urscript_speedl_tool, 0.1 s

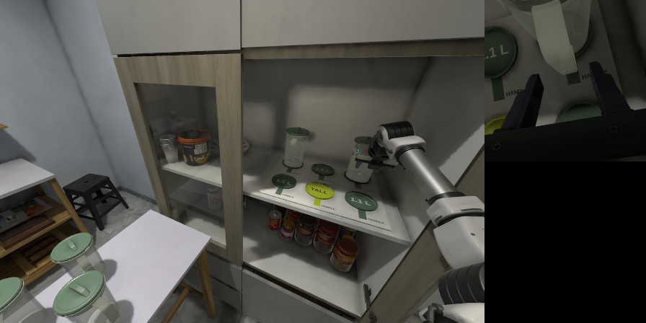R 474 337 576, 29 78 56, 89 0 -46, 52. Base. Head 14 29. Camera 1471, 0 48 88, 100 0 0

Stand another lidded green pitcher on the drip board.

speedl(in_tool([-0.006, -0.188, -0.120, -0.12, 0.03, 0.16]), a=5)
rq_move(136)
set_base([0.000, 0.000, 0.00])
set_head([0.00, 0.00])
